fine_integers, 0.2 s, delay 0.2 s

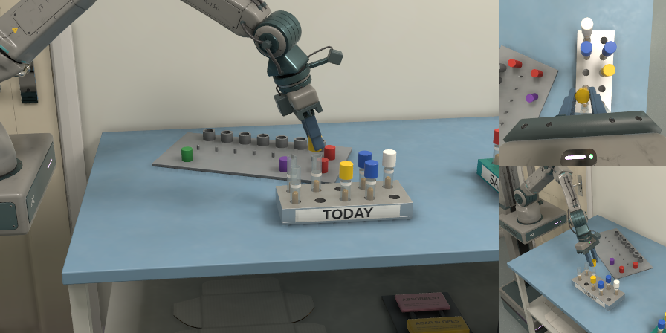R 726 -89 989, 34 5 -94, 12 -99 -1, 25. Base. Camera 501 -1449 1492, 7 92 -38, 100 -8 -1
72623,-8938,98937,-30548,-1847,-5356,2542,0,0,0

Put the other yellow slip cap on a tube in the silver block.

72842,-9219,98523,-30551,-1835,-5427,2246,10,1,2
